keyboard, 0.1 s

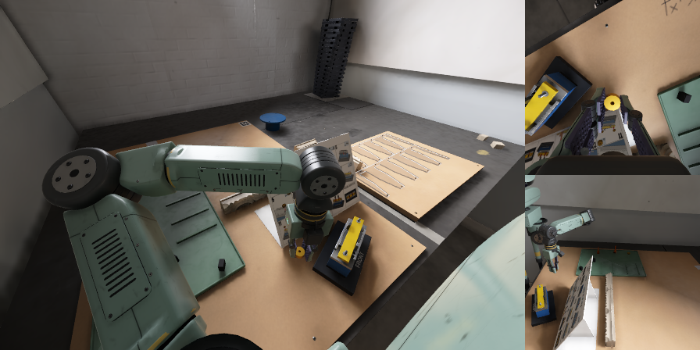R 95 429 238, 0 100 -1, -99 0 -11, 24. Base. Camera 577, 0 62 79, 100 0 0

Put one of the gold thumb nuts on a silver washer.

> d23 r2 w2 q3 x11
